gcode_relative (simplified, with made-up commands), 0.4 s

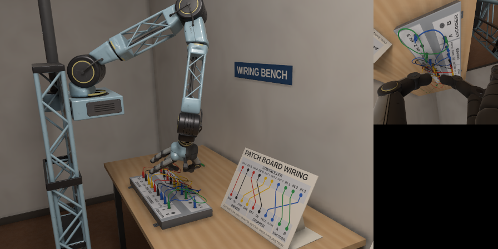R 377 -207 217, 5 51 -86, -92 35 16, 16, tips 0 -21 158, 30 125 157, 0 19 160, -30 124 157. Base. Camera -149 -1488 765, 39 89 -24, 91 -41 -5

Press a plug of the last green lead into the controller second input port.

G91 G1 X49.8 Y67.8 Z8.8 A-12.0 B1.8 C-0.4 S15.9
